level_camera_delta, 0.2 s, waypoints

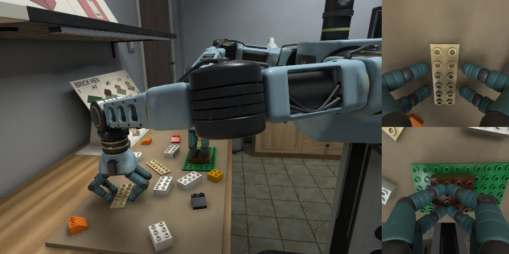R 15 307 662, 0 100 1, 15 -1 99, 0, tips 19 -5 128, 19 7 129, -19 8 129, -19 -4 128. L -181 350 497, 0 100 0, 100 0 -1, 38, tips 19 27 111, 19 -27 112, -19 -27 112, -19 27 111. Base. Camera 1157, -1 32 95, 100 4 0

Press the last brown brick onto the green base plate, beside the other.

R499500499500500500507t500495503i500505503m500503503r500494503 L499502500500500500501t500500500i500500500m500498501r500503502 B500500500
